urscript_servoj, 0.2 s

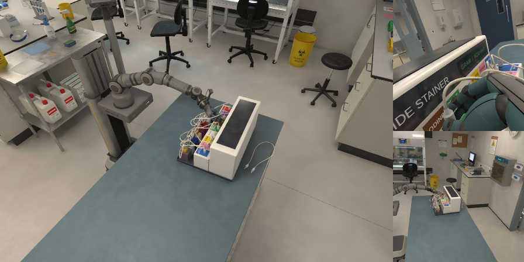R joints -13 60 -7 46 111 -32 -23, 798 39 1026, 86 23 -46, 27 -96 2, 8, tips 13 28 104, 20 48 106, 6 48 105. Torso joints 525. Base. Camera 1166 -906 1977, -34 60 -72, 88 48 -1
servoj([-0.2257, 1.0454, -0.1219, 0.7948, 1.9395, -0.5515, -0.3985])
rq_move(231)
set_thumb([0.013, 0.028, 0.104])
set_index([0.020, 0.048, 0.106])
set_middle([0.006, 0.048, 0.105])
set_torso([0.525])
set_base([0.000, 0.000, 0.0000])

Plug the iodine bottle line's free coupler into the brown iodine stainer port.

servoj([-0.2278, 1.0486, -0.1252, 0.7959, 1.9362, -0.5497, -0.3912])
rq_move(255)
set_thumb([0.014, 0.045, 0.098])
set_index([0.019, 0.040, 0.102])
set_middle([0.005, 0.041, 0.102])
